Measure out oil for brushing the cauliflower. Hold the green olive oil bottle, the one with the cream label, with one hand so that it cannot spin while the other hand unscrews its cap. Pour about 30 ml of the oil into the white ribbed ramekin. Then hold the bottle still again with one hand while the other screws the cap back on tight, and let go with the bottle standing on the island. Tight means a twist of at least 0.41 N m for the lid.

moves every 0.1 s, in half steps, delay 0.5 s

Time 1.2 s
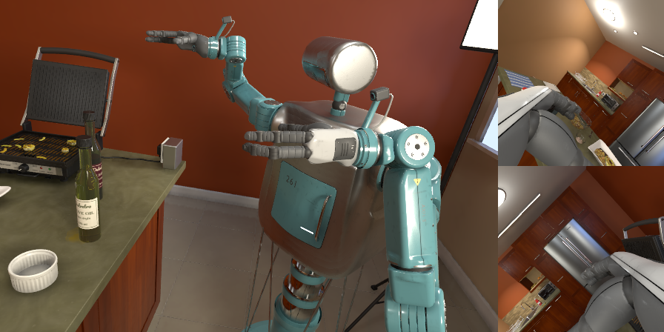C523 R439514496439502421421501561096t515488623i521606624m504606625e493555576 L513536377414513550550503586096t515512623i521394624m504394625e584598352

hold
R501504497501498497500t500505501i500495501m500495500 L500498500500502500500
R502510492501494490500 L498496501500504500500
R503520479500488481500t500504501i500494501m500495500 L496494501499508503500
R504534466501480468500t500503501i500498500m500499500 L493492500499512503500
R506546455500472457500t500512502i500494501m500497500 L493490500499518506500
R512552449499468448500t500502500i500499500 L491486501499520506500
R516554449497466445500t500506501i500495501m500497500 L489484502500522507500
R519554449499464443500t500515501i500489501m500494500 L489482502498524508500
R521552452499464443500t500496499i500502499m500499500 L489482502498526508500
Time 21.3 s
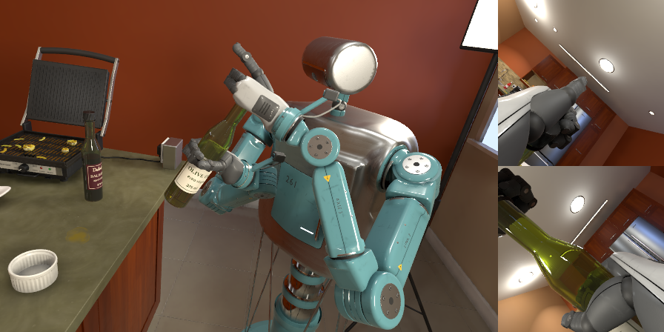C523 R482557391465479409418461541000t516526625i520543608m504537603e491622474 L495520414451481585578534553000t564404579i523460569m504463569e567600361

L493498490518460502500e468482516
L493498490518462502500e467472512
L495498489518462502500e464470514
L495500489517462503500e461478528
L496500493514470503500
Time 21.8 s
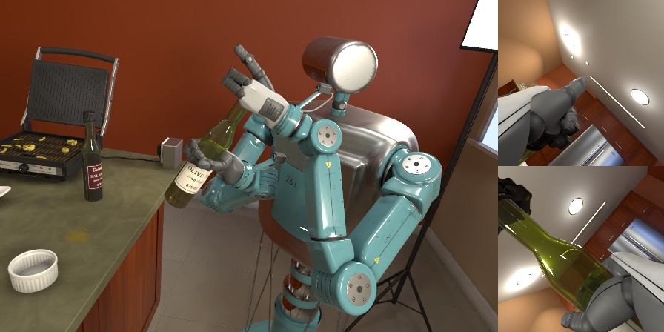C523 R482557391463477410418461543000t516526625i520543608m504537603e491621474 L491519410425470559554524581000t564404579i522460569m505463569e559603370

L498500497508482502500
L500502500506490501500
hold
R499498498 L499502503
hold
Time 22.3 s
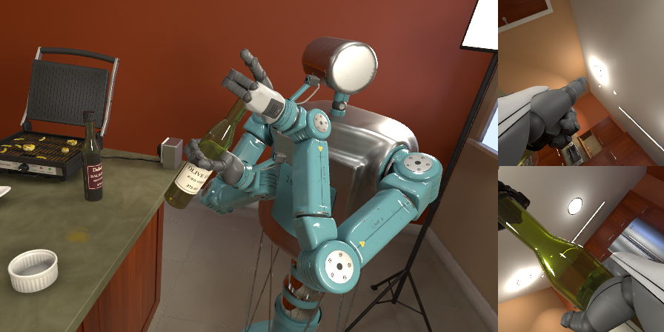C523 R482557391463477410418462543000t517526625i520543608m504537604e491622473 L489518406412463528525512596000t564404579i522460569m505463569e550596373

L501502502
Lt502502502i500500496
Lt511518512i499506516m501499501
Lt507547531i498491545m500490532
Lt482575541i499453555m500462552
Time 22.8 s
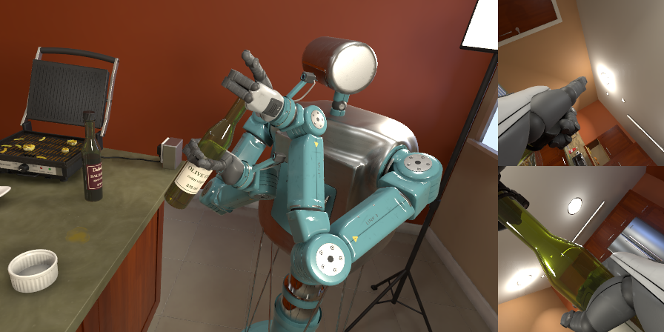C523 R482557391464477410418462543000t517526625i520543608m504537604e491622474 L488517405410462522520509598000t564404579i522460569m505463569e547595377

Lt444582532i500435536m504441547
Lt449560514m501447524
Lt465532500i500476497m498467504
Lt486515496i500490497m497484499
Lt493507498
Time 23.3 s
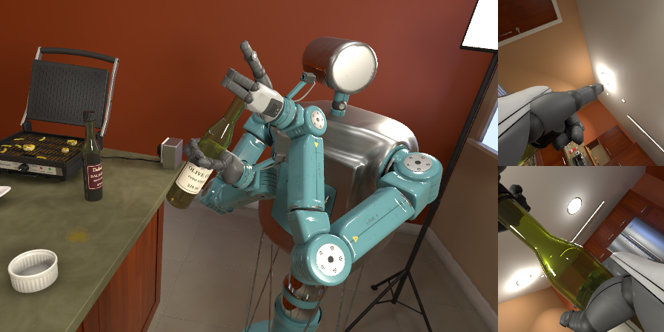C523 R482557391463477410418463543000t519526625i520543608m504537603e491622473 L488518405410462522520509598000t575436602i521460604m502460590e547595377

hold
hold
L504488502t500499501i500502501m500501500
L509476503500500500500t500493502i500508501m500507500e491476497
R499498498 L519460507495506496500t500488502i500512501m500512500e494446473
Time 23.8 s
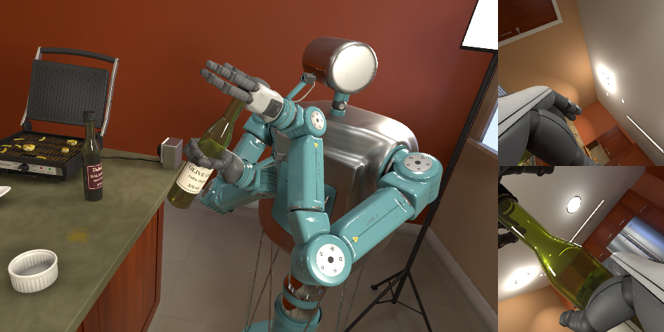C523 R481557391463478410417463543000t519526625i520543608m504537603e492622473 L488518405410462522520509598096t517510624i521397625m504396626e547595377

R500498500506502501500 L525450510490516492500t500487501i500512500m500511500e507422445
R498498501505502504500 L529456512478532485500t500490500i500510500m500511500e536416417
R497496502503502505500 L530470514470544479500i500510500m500512500e562436412
R495496503503502505500 L532488512464550478500i500510500m500512500e577462421
R496494505503502505500 L531500511458552480500t500498498i500503500m500506500
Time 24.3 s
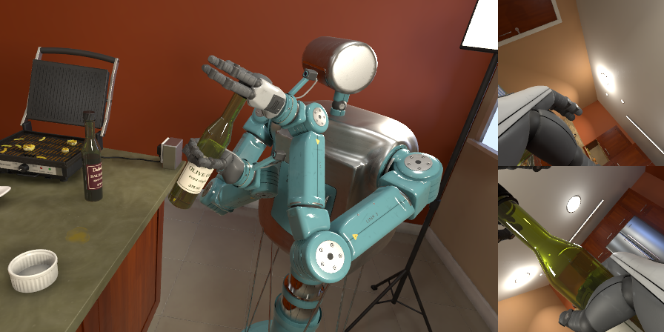C523 R481557391463478410417463543000t520526625i520543608m504537603e492621473 L489515406410462522521509597093t515508624i521402626m504399626e546594376

R494496506503502505500 L531510504456552484500t500492500i500504500m500505500
R494494506504502507500 L530512495455552486500t500490500
R494494506504500507500 L530512487453550490500t500496500i500505499m500503499
R493492507504500507500 L527506482449548495500t501480497i500516497m500509498e566472469
R493492507505502508500 L523502477450546500500t500498500i500499500m500501500e529476486
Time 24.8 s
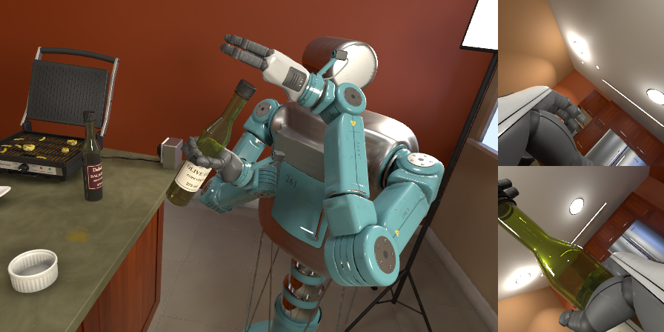C523 R481556391462479410419460543000t520526625i520543608m504537603e491621474 L497508410420484558553525581062t515496625i521419626m504418626e557577358

R491492508505502508500 L521498477450544504500t500501500i500495501e491480501
R491492508505502508500 L519496478448544508500m500496501e472472509
R491492508505502508500 L517494482446544512500e459462515
R493492507505502508500 L513490484443542516500e451452520
R493492507505502508500 L510490486445540519500
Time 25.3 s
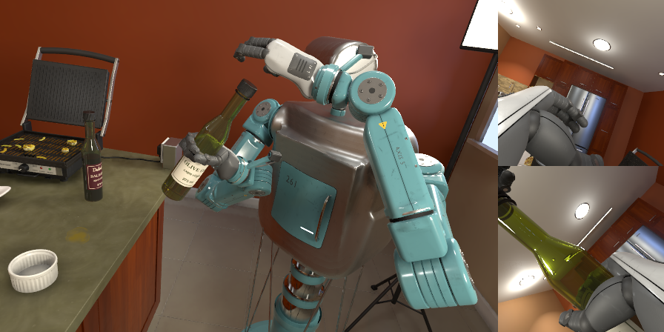C523 R479555393463479409422454543000t520526625i520543608m504537603e488621476 L505512409452523585583544535036t516479624i521430624m504425624e578571345

R493492507505502508500 L508488490446538523500
R494492509505500508500 L507488493447536525500
R494490509505500508500 L508490497447534528500e478436524
R493490507505502508500 L506494501449534531500e482438524
R494490506504502507500 L505498504450534533500
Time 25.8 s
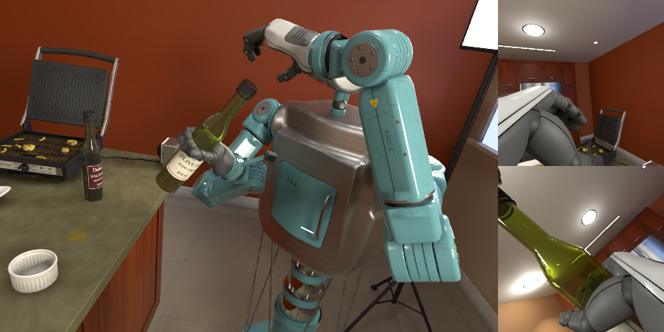C523 R477553395463480409427446542000t520526625i520543608m504537603e484619479 L511512404479560577581555479047t515484624i521422626m504422625e572563348

R494492506504502507500 L505502504453534533500
R494492506504502507500 L504506507455536537500
R494492506504500507500 L502508506456536538500
R496492505504500507500 L502510506457536540500e496474512
R496492505504502507500 L502510506459538539500e512476504
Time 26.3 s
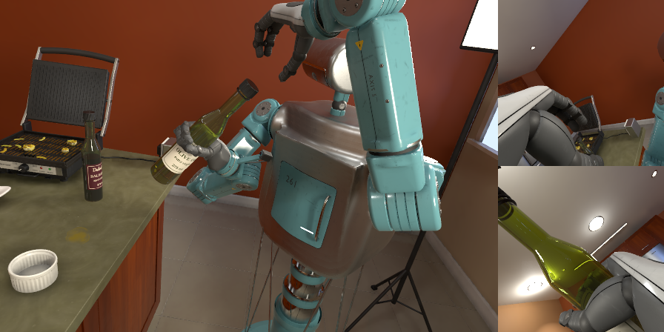C523 R475552397463480409432439541000t520526625i520543608m504537603e480618482 L512510401482585549552551431047t515484624i521422626m504422625e563547354

R498492504503502505500e489494505 L502512503461538540500e518478498
R498494504e490492507 L501512502463540541500e511486498
R498494504502500503500 L502510503464542540500e511486498
R499498503504500502500 L502510503466544539500e512488497
R498496501504500502500 L502506499473538532500e518484495
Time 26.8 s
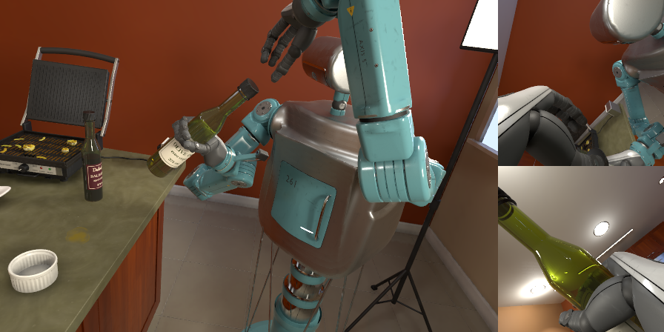C523 R474550398464481409436434540000t520526625i520543608m504537603e477617485 L512512402463590522512528405047t515484624i521422626m504422625e559538360

L502504499479532526500
L502502499485522517500
L501500502492514510500e504494499
L500500500
L502500499498502501500
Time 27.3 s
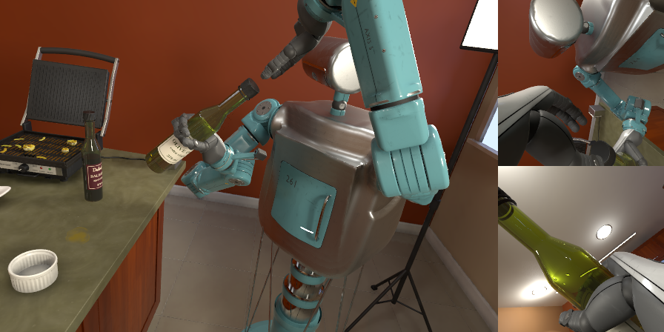C523 R473549399464481409438432539000t520526625i520543608m504537603e475616486 L512515402438578513471493404047t515484624i521422626m504422625e563534359

hold
hold
L493508500502500499500
L484518498503502501500
L473528499503502501500
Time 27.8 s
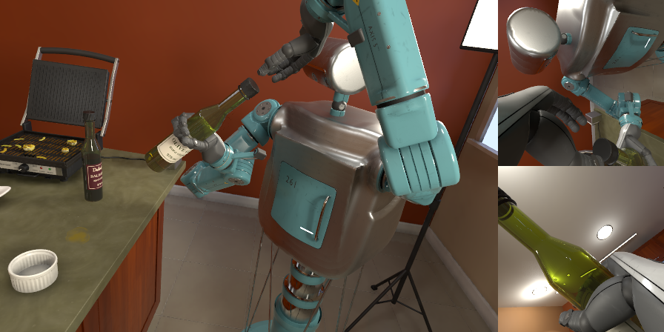C523 R473549399464481409439431539000t520526625i520543608m504537603e475615486 L512515402432572516459481411047t515484624i521422626m504422625e565533359

L468534499503502501500
L473528503
L485518503
L494508502
hold
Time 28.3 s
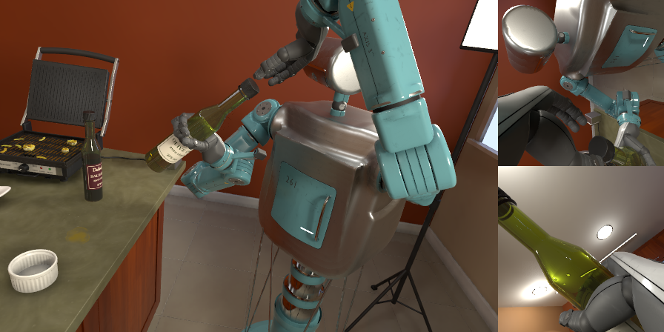C523 R473549399464481409439431539000t520526625i520543608m504537603e475616486 L509517402432571517458481411047t515484624i521422626m504422625e564534358

hold
hold
Lt500494500i500506500m500505500
hold
Lt500495500i500506500m500505500
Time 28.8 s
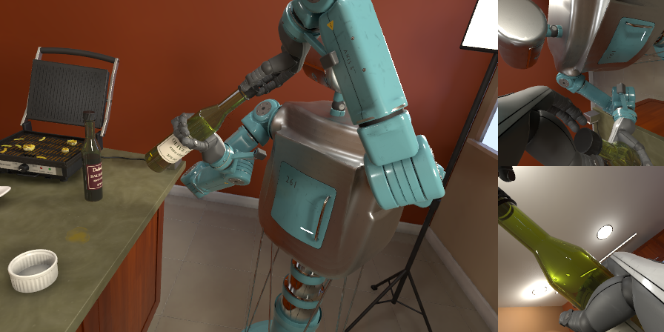C523 R473549399464481409439431539000t520526625i520543608m504537603e475616486 L504523402432571518458482411047t515484624i521422626m504422625e561538358

Lt500496500i500506500m500505500
Lt500496500i500506500m500505500
Lt500496500i500506500m500505500
Lt500496500i500506500m500505500
Lt500501500i500501500m500505500
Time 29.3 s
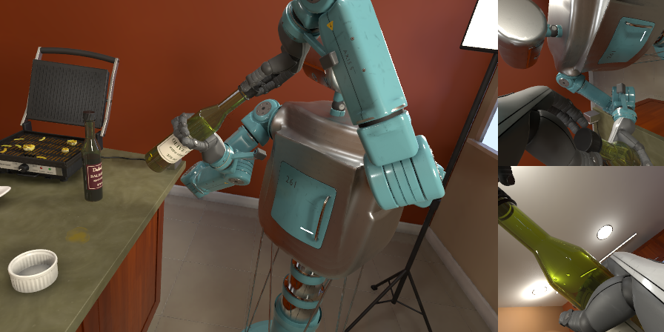C523 R473549399464481409439431539000t520526625i520543608m504537603e475616486 L504523402432571518458482411038t515480624i521427626m504426625e561538358

Lm500505500
Lt500492498i500507498m500502499
Lt501479495i499514496m500504498
Lt502474493i499516495m500506497
Lt502476493
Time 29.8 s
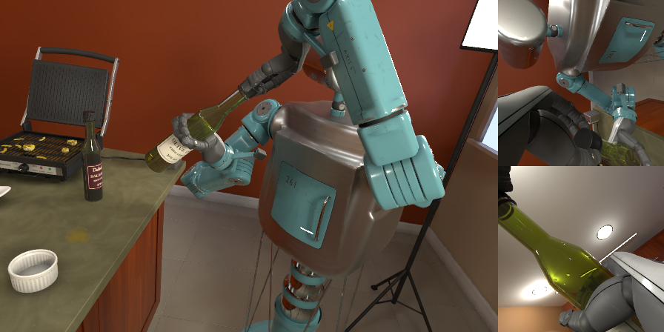C523 R473549399464481409439431539000t520526625i520543608m504537603e475616486 L504523402432571518458482411028t515477625i521434626m504433626e561538358

Li499516495m501507497
hold
hold
L501498502514486496500
L501498502531468492500
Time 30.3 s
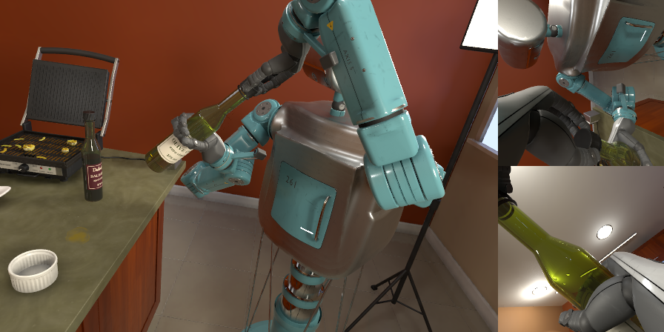C523 R473549399464481409438431539000t520526625i520543608m504537603e475616486 L504523402432571518458482411024t515475624i521436626m504435625e561538358

L500500500549448487500
L502500499563434483500
L501500502570428483500e569550452
L501498502572426482500t503475492i499518494m500509497
L501498502572426482500t503472490i499520493m500510496
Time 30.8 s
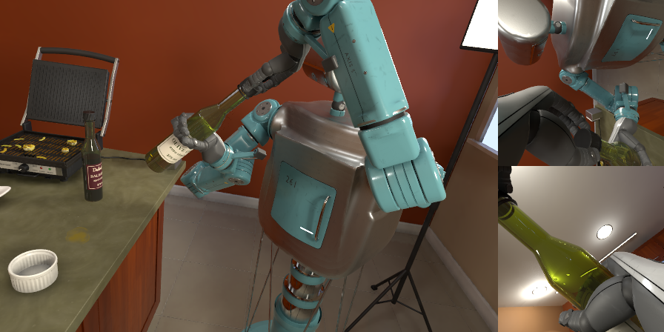C523 R473549399464481409438431539000t520526625i520543608m504537603e475616486 L504523402432571518464489408024t515474624i521436626m504435625e562539357

L501500502570428483500t504469489i499521492
L501500502568430484500
L501500502566434483500m501511496
L501498502563436483500
L498498501561436484500e505472504
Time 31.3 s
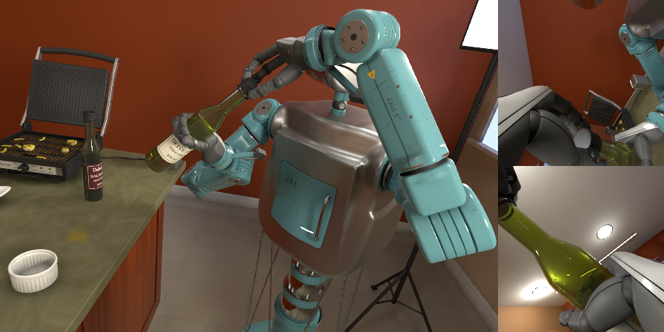C523 R473549399464481409438431539000t520526625i520543608m504537603e475615486 L504522402433572517524544413024t515474624i521436626m504435625e576550347

L498498501564434484500
L500498500568430484500
L500498500572426482500
L500498500572424482500
L498498501571424480500
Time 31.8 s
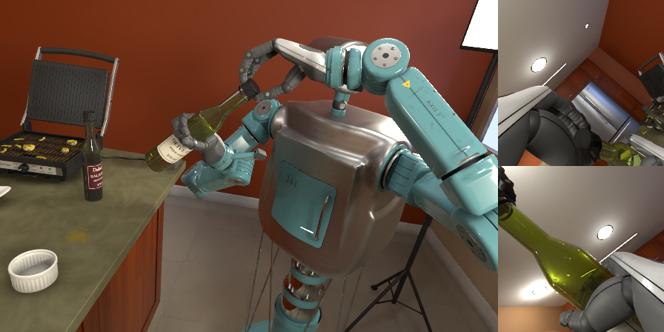C523 R473549399464481409439431539000t519526625i520543608m504537603e475615486 L505522402433572518568569478024t515474624i522436626m504435625e592548343

L498500501571424480500e458418556
L500500500571424480500e493404562
L502500499571426480500e521398568
L502500499571426480500e528404572
L502500499572424482500e518422572
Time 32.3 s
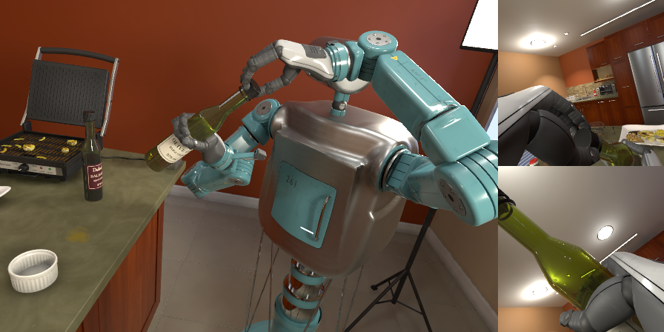C523 R473549399464481409439431539000t519526625i520543608m504537603e475615486 L504522402432571518564546561024t515474624i522436626m504434625e584535349

L500500500570424483500e504444564
L500500500569426481500e493462555
L502500499563434483500e492470546
L503500501551446486500e495480532
L503498501533464492500e500486522
